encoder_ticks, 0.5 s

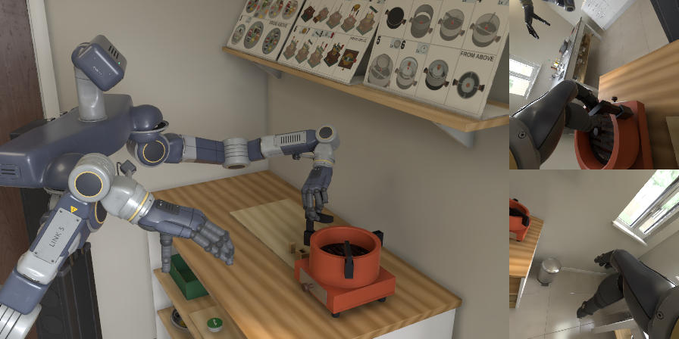R joints 87 78 -35 108 93 -95 6, 395 -375 427, 22 10 -97, 95 18 24, 96, tips 15 -12 123, 21 106 124, 4 106 125, -13 107 122, -28 104 102. L joints 39 77 -60 48 105 -102 -107, 567 244 234, 20 -19 -96, 41 91 -10, 7, tips 15 -35 125, 24 -57 126, 7 -57 126, -10 -43 56, -22 -42 51. Torso joints 672. Base. Camera 658 -1204 929, -17 92 -36, 98 18 -1
3042,2935,1647,3276,3104,973,2112,96,15,-12,123,21,106,124,4,106,125,-13,107,122,-28,104,102,2497,2919,1369,2598,3246,883,836,7,15,-35,125,24,-57,126,7,-57,126,-10,-43,56,-22,-42,51,672,0,0,2048

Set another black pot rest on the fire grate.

3042,2934,1647,3277,3104,973,2111,96,15,-12,123,21,106,124,4,106,125,-13,107,122,-28,104,102,2497,2916,1343,2597,3249,898,827,0,16,-48,121,23,-52,124,6,-50,123,-10,-43,55,-22,-42,51,673,0,0,2048
